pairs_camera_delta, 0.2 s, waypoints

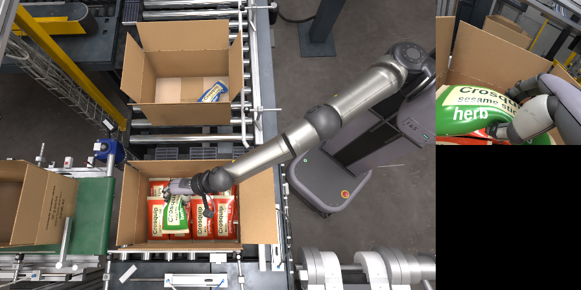R -136 176 827, -30 62 72, -93 -35 -8, 31, tips 13 13 105, 18 57 106, 3 57 105, -10 52 102. Camera 1095, -4 -31 -95

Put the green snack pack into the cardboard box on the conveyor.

position x=+0 y=+0 z=-1 grip=-3 thumb thumb_x=+0 thumb_y=+3 thumb_z=+0 index index_x=+0 index_y=-2 index_z=+0 middle middle_x=+0 middle_y=+1 middle_z=+0 ring ring_x=+0 ring_y=-2 ring_z=+0
